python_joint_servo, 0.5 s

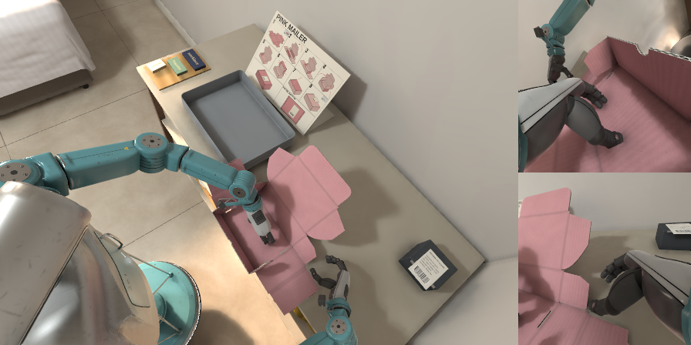R joints 39 34 -7 68 79 -61 4, 614 -308 849, 5 74 -67, 100 -7 -1, 50, tips 15 15 124, 21 80 125, 4 80 125. L joints 77 4 -83 63 87 -50 -46, 531 -95 817, 15 -2 -99, 7 100 -1, 66, tips 15 -6 124, 21 -88 125, 4 -85 125. Torso joints 263. Base. Camera 304 -245 1767, 34 31 -89, 79 -60 9
right.servo_j([0.672, 0.594, -0.114, 1.194, 1.375, -1.059, 0.078])
right.gripper.move(0.050)
right.move_thumb(0.015, 0.015, 0.124)
right.move_index(0.021, 0.080, 0.125)
right.move_middle(0.004, 0.080, 0.125)
left.servo_j([1.338, 0.074, -1.441, 1.099, 1.522, -0.880, -0.811])
left.gripper.move(0.066)
left.move_thumb(0.015, -0.006, 0.124)
left.move_index(0.021, -0.088, 0.125)
left.move_middle(0.004, -0.085, 0.125)
torso.move(0.263)
base.move(0.000, 0.000, 0.000)

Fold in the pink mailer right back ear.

right.servo_j([0.876, 0.456, -0.192, 0.872, 1.323, -1.013, -0.017])
right.gripper.move(0.051)
right.move_thumb(0.016, 0.014, 0.125)
left.servo_j([1.323, 0.064, -1.450, 1.069, 1.520, -0.878, -0.832])
left.gripper.move(0.063)
left.move_thumb(0.015, -0.008, 0.124)
left.move_index(0.021, -0.086, 0.126)
left.move_middle(0.004, -0.086, 0.125)
